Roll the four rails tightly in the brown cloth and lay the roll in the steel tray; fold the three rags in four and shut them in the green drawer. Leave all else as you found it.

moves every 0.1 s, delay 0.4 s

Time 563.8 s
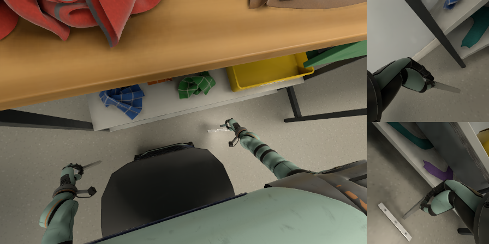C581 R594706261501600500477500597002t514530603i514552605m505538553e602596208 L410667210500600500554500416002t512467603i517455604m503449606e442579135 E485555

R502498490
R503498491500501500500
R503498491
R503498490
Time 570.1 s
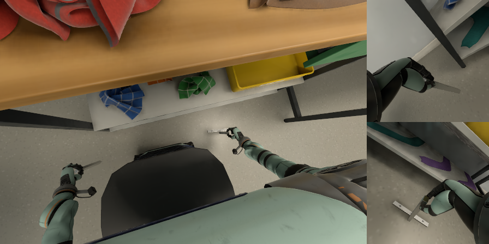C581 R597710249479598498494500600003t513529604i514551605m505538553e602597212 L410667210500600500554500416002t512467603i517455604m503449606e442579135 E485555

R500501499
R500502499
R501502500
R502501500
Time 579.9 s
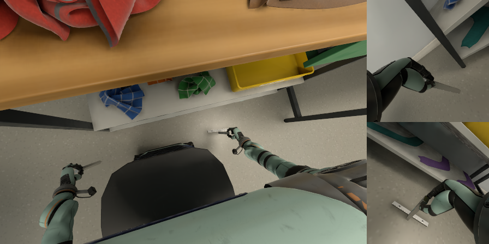C581 R597709249479598499496500600003t513528604i514550605m505538553e602597211 L410667210500600500554500416002t512467603i517455604m503449606e442579135 E485555

R500500500
R500500500
hold
hold
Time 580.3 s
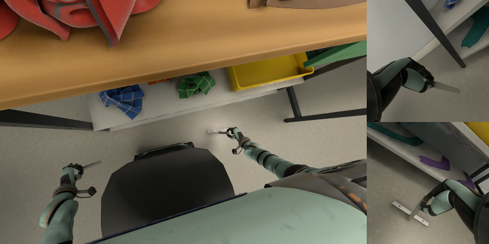C581 R597710249479598499496500600003t513528604i514550605m505538553e601597212 L410667210500600500554500416002t512467603i517455604m503449606e442579135 E485555

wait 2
R500499499
R500498499
R500497500
R500497500
R499497500
hold
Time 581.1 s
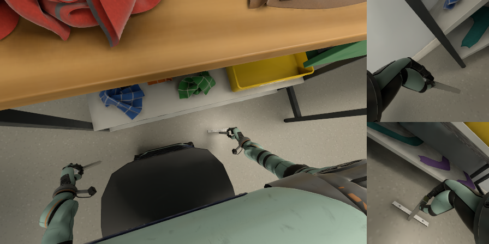C581 R597710249479598499496500600003t513528604i514550605m505538553e601597211 L410667210500600500554500416002t512467603i517455604m503449606e442579135 E485555

R499497500
R499497500
hold
Rt502515495i502487495
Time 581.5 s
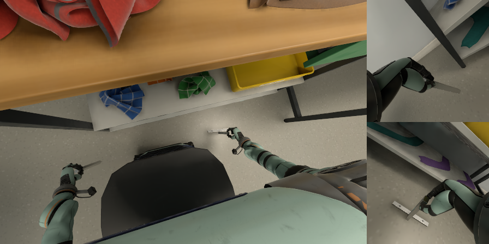C581 R596709248479598499496500600003t513528604i514550605m505538553e602597211 L410667210500600500554500416002t512467603i517455604m503449606e442579135 E485555

hold
hold
hold
hold
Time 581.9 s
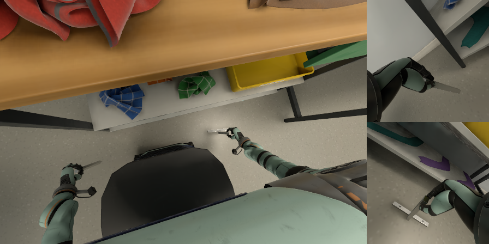C581 R596709249479598499496500600003t513528604i514550605m505538553e602596210 L410667210500600500554500416002t512467603i517455604m503449606e442579135 E485555

R499499499
R499500499
R500501500
hold
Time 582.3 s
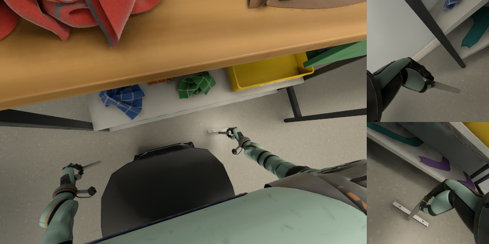C581 R596709249479598499496500600003t514528604i514550605m505538553e602596211 L410667210500600500554500416002t512467603i517455604m503449606e442579135 E485555

R500500499
hold
hold
hold
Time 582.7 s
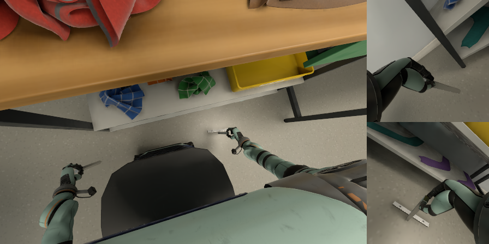C581 R596710249479598499496500600003t514528604i514550605m505538553e601597211 L410667210500600500554500416002t512467603i517455604m503449606e442579135 E485555

R501500500
R502500500
R503500500
R503499500
R502499500
R502500500
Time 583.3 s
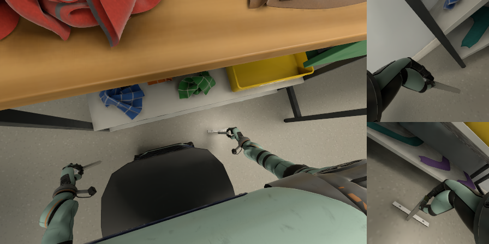C581 R596710249479598499496500600003t514528604i514550605m505538553e601597212 L410667210500600500554500416002t512467603i517455604m503449606e442579135 E485555

R503500500
R503499501
R503499501
hold
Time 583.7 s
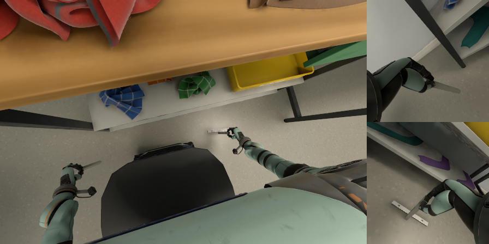C581 R598710249479598499496500600003t514528604i514550605m505538553e601597212 L410667210500600500554500416002t512467603i517455604m503449606e442579135 E485555

R501500500
hold
hold
R498499499
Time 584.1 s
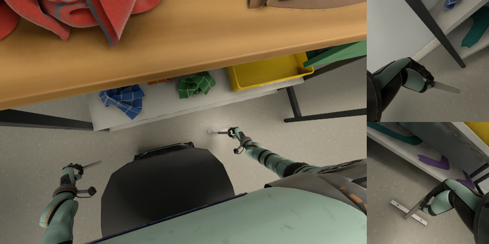C581 R599710249479598499496500600003t514528604i514550605m505538553e602597213 L410667210500600500554500416002t512467603i517455604m503449606e442579135 E485555

R497499499
R496499499
R496499500
R496499500
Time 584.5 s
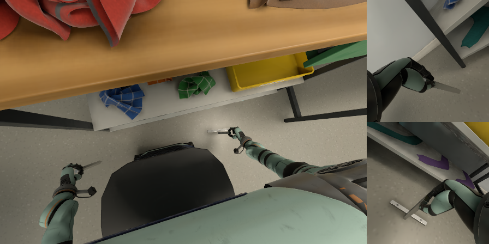C581 R599710249479598499496500600003t514528604i514550605m505538553e601597213 L410667210500600500554500416002t512467603i517455604m503449606e442579135 E485555

R496499499
R496499499
R497499499
R498498500
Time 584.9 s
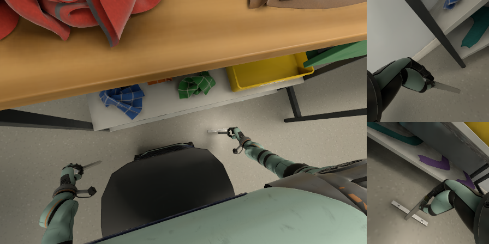C581 R597710249479598499496500600003t514528604i514550605m505538553e602597212 L410667210500600500554500416002t512467603i517455604m503449606e442579135 E485555

hold
R500497500
hold
R501497500
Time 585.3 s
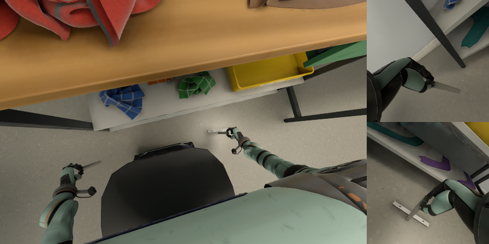C581 R596710249479598499496500600003t514528604i514550605m505538553e601597211 L410667210500600500554500416002t512467603i517455604m503449606e442579135 E485555

hold
Rt500515495
R501498500
hold
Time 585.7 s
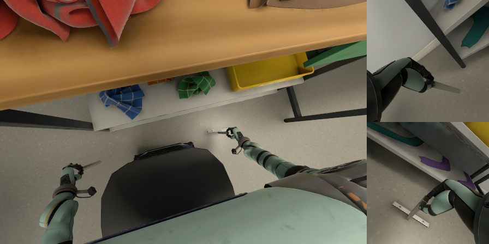C581 R596709249479598499496500600003t514528604i514550605m505538553e602597211 L410667210500600500554500416002t512467603i517455604m503449606e442579135 E485555

R501498499
hold
R501498500
hold
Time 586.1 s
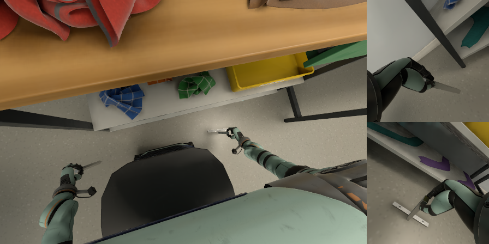C581 R596709249479598499496500600003t513528604i514550605m505538553e602597211 L410667210500600500554500416002t512467603i517455604m503449606e442579135 E485555

R501498500
hold
R501498500
hold
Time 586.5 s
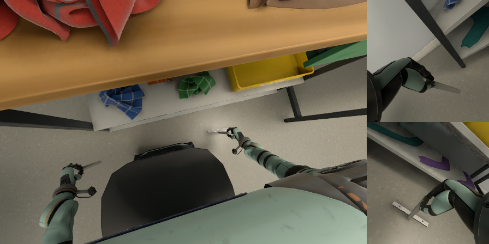C581 R596709249479598499496500600003t513528604i514550605m505538553e602597211 L410667210500600500554500416002t512467603i517455604m503449606e442579135 E485555

hold
R500499500
R500500499
R500500499
hold
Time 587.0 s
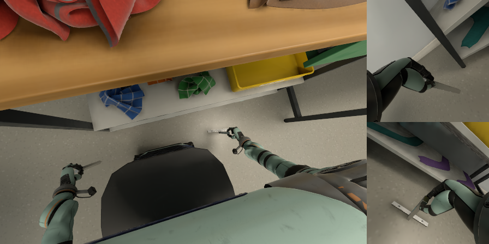C581 R597709249479598499496500600003t513528604i514551605m505538553e602597211 L410667210500600500554500416002t512467603i517455604m503449606e442579135 E485555

hold
Rt503515494
hold
hold
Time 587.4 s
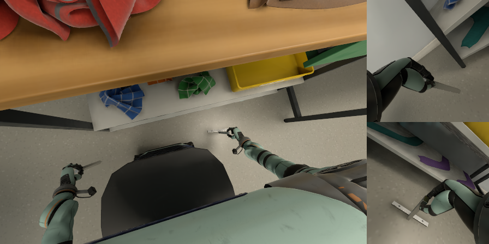C581 R597710249479598499496500600003t513528604i514550605m505538553e601597212 L410667210500600500554500416002t512467603i517455604m503449606e442579135 E485555

R501499501
R502499501
R503499501
R503499501
R502499502
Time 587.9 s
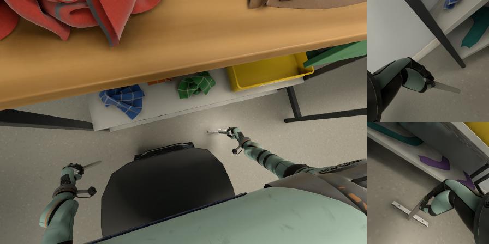C581 R597710249479598499496500600003t513529604i514551605m505538553e601597212 L410667210500600500554500416002t512467603i517455604m503449606e442579135 E485555

R502499502
R503499501
R503499501
R502499501
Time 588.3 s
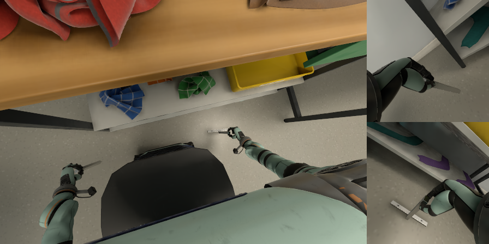C581 R598710249479598499496500600003t514529604i514551605m505538553e602597213 L410667210500600500554500416002t512467603i517455604m503449606e442579135 E485555

R502499501
hold
hold
hold
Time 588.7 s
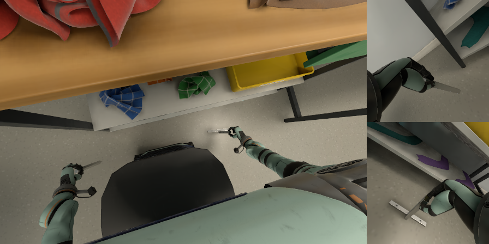C581 R599710250479598499496500600003t514529604i514551605m505538553e602597214 L410667210500600500554500416002t512467603i517455604m503449606e442579135 E485555

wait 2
Rt501513496
Ri501487496
Rt501506498i501494498
Rt500501500i501500500
Rt500499500i500501500
Rt500499500i500501500
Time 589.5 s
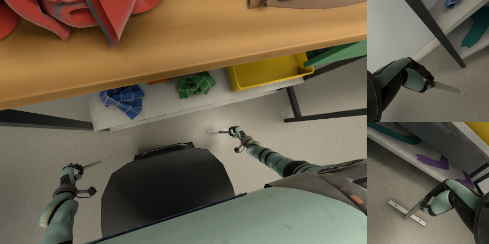C581 R600710250479598499496500600003t514528604i513551605m505538553e602597214 L410667210500600500554500416002t512467603i517455604m503449606e442579135 E485555

hold
hold
Rt500498500i500502500
hold
hold
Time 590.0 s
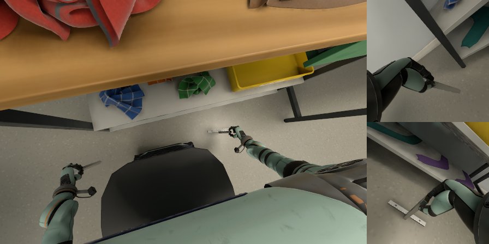C581 R600710250479598499496500600006t513526604i514553605m505538553e602597214 L410667210500600500554500416002t512467603i517455604m503449606e442579135 E485555

Ri500499500
Rt500497500i500502500m500499504
Rm500500505
Ri499503500m500500506
Rt499498500m500500505
Rt499497500i499503500m500500502
Rm500500502
Rt500498500m500500502
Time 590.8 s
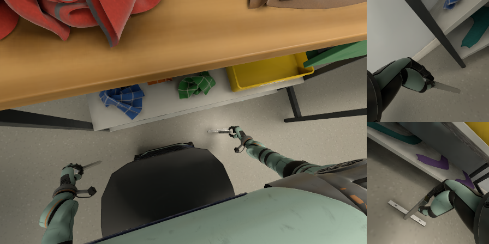C581 R600710250479598499496500600011t513523604i514556605m505537556e602597214 L410667210500600500554500416002t512467603i517455604m503449606e442579135 E485555

hold
Rt500497500i500503500
Rm500500501
hold
hold
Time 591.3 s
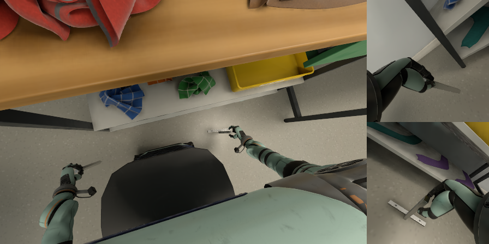C581 R600710250479598499496500600016t513520604i513559605m505537561e602597214 L410667210500600500554500416002t512467603i517455604m503449606e442579135 E485555

Rt500497500i500503500
hold
Ri500502500
hold
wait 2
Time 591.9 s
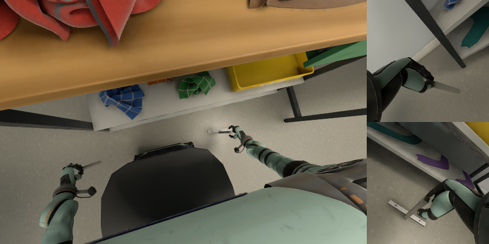C581 R600710250479598499496500600020t512517604i513563605m505537562e602597214 L410667210500600500554500416002t512467603i517455604m503449606e442579135 E485555

R501495500t500499500
R502491500t500498500i500501500
R502489499
R502489500t500498500i500502500
R501489500
R502488500t500497500i500503500
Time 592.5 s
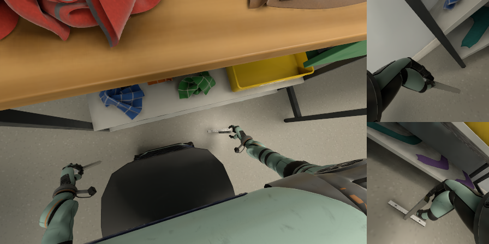C581 R600709250479598499496500600023t512515604i513565605m505537562e602597214 L410667210500600500554500416002t512467603i517455604m503449606e442579135 E485555

R504480500
R506472500i500502500
R506469500t501497500i500503500
R503469500i500502500
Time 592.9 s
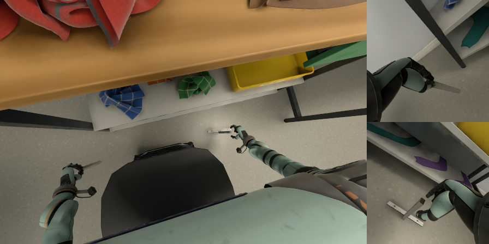C581 R601705250479598499496500600026t512512604i513566605m505537562e608592209 L410667210500600500554500416002t512467603i517455604m503449606e442579135 E485555

R488469501500498502500t500497500i500502500
R471470502500497503500t500498500i500502500
R464470502500497503500
R463470503500497503500t500498500i500502500
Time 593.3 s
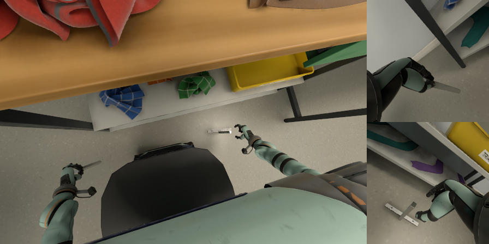C581 R603695251480598499496500600030t512510604i512569605m505537562e614584203 L410667210500600500554500416002t512467603i517455604m503449606e442579135 E485555

R463470503500496503500
R463470503501496504500t500498500i500502500
R463470503501497504500
R463470503500497503500t500498500
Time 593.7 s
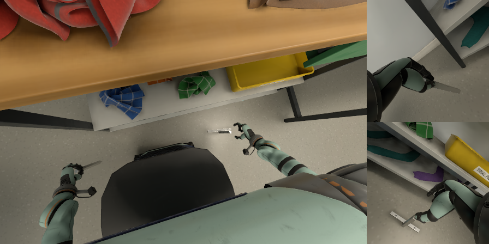C581 R593682251477597497492501600034t513507604i512571605m505537562e616576194 L410667210500600500554500416002t512467603i517455604m503449606e442579135 E485555

R463470502500496503500
R464470503500496503500i500501500
R464471503500497503500
R463470502500497504500t500499500i500502500
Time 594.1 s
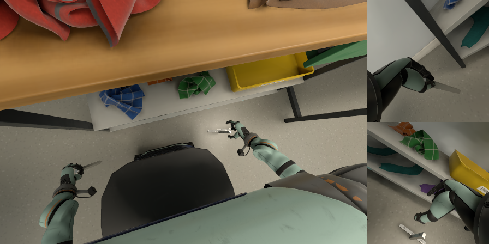C581 R575667253473596496487500599037t512505604i512573605m505537562e612574185 L410667210500600500554500416002t512467603i517455604m503449606e442579135 E485555

R463470502499496504500
R466472503499496503500
R480482502
R494493500
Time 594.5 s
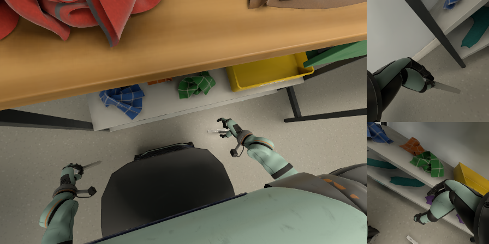C581 R561656254470595495482500598039t512504604i512574605m505537562e609574181 L410667210500600500554500416002t512467603i517455604m503449606e442579135 E485555

hold
hold
B499499500
R500499500 B493494500
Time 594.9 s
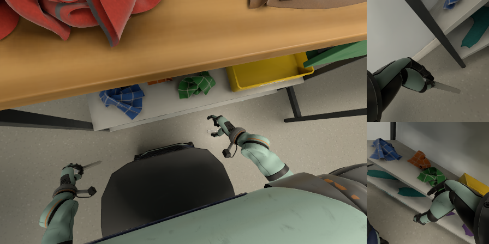C581 R547645255467594492478500597040t512503604i512575605m505537562e605577179 L410667210500600500554500416002t512467603i517455604m503449606e442579135 E485555

B482484500
B471474500
R503499498501500501500 B464468500
B462466500
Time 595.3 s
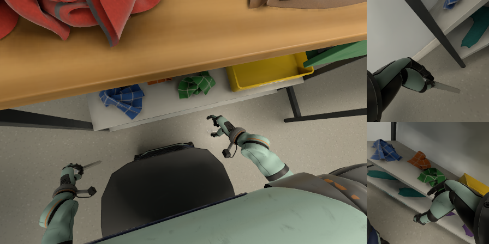C581 R547645255467594492478501597040t512503604i512576605m505537562e605577179 L411667210500600500554500416002t512467603i517455604m503449606e442579135 E485555

B466469500
B474477500
B485487500
B495493499
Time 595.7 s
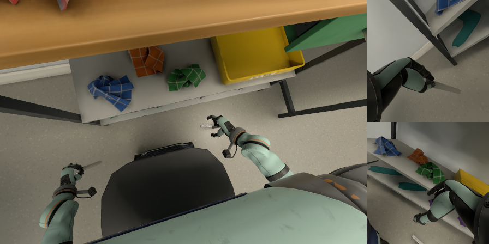C581 R547645255467594493478500597040t512503604i512576605m505537562e603577181 L410667210500600500554500416002t512467603i517455604m503449606e439579137 E485555

B499491498
B500483497
B500474495
B500465494
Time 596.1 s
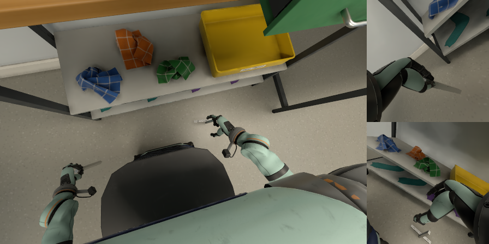C581 R546646256466594493477500597040t512503604i512576605m505537562e604578181 L410667211500600500554500416002t512467603i517455604m503449606e441580136 E485555

B500457492
B500450491
B500444490
B500440489
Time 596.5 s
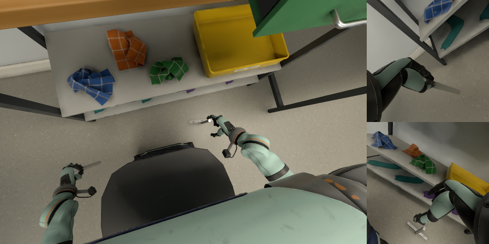C581 R547645256467594492478500597040t512503604i512576605m505537562e604577179 L411667210500600500554500416002t512467603i517455604m503449606e440579135 E485555

B499436488
B499433487
B499431487
B499432487
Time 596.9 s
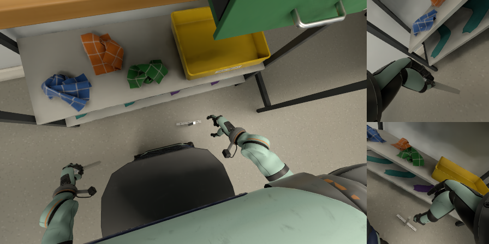C581 R547645255467594492478500597040t512503604i512576605m505537562e602577179 L410667210500600500554500416002t512467603i517455604m503449606e439579134 E485555

B499434488
B500436488
B500440489
B499445490
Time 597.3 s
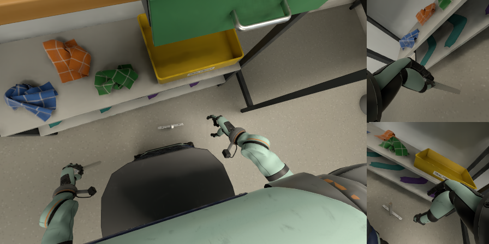C581 R547645255467594492478500597040t512503604i512576605m505537562e601577179 L410667210500600500554500416002t512467603i517455604m503449606e438579134 E485555

B499452491
B500459492
B500466494
B500475496
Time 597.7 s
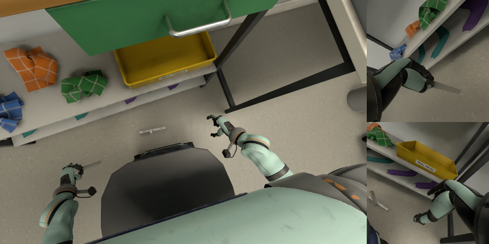C581 R547646255466594492478500597040t512503604i512576605m505537562e605577179 L410667210500600500554500416002t512467603i517455604m503449606e441579135 E485555

B500484497
hold
hold
hold
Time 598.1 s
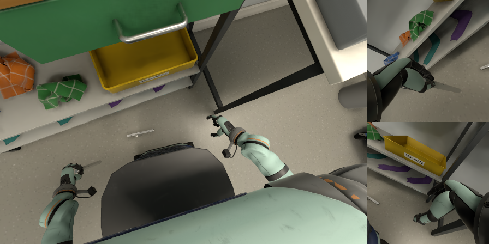C581 R546646255466594492478500597040t512503604i512576605m505537562e604577179 L410667210500600500554500416002t512467603i517455604m503449606e441579135 E485555

hold
hold
L502502504500507500500
L502507508500513500500
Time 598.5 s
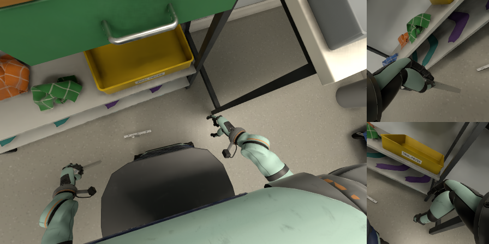C581 R547645255467594492478500597040t512503604i512576605m505537562e605577179 L410667210500600500554500416002t512467603i517455604m503449606e442579135 E485555

L502508509500515500500
L503508509500516500500
L503507510500516499500
L503507509500516499500
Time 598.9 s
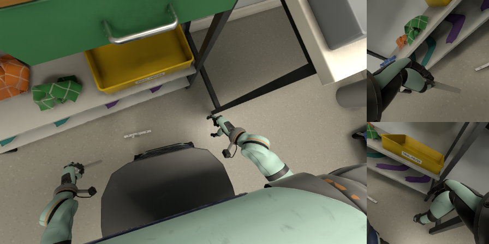C581 R547645255467594492478500597040t512503604i512576605m505537562e605577179 L411669211500600500548500412002t512467603i517455604m503449606e439579135 E485555

L503508509500516500500
L503508509500515500500
L503507509500516500500
L503507509500516499500
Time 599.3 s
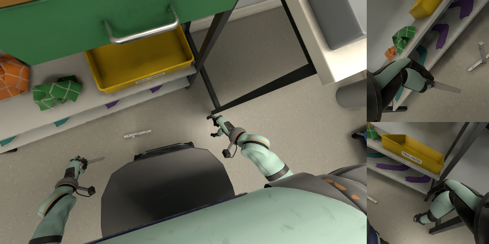C581 R547645255467594492478500597040t512503604i512576605m505537562e605577179 L412674216500600500522500403002t512467603i517455604m503449606e421580140 E485555

L503508509500516499500
L503508509500515500500
L502507510500515500500
L503507510500516499500
